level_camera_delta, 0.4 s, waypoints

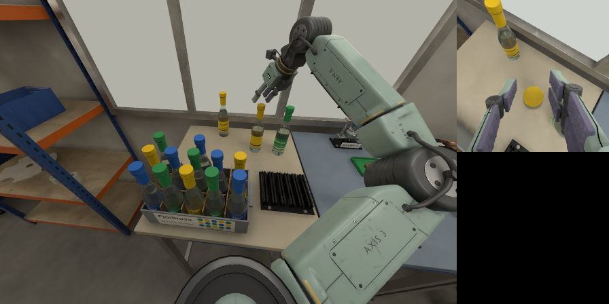R 129 238 582, -26 82 51, 89 0 46, 46. Base. Head 6 42. Camera 505, 0 67 74, 100 0 0

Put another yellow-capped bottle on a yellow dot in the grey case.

R500549500 B500500500 E500500
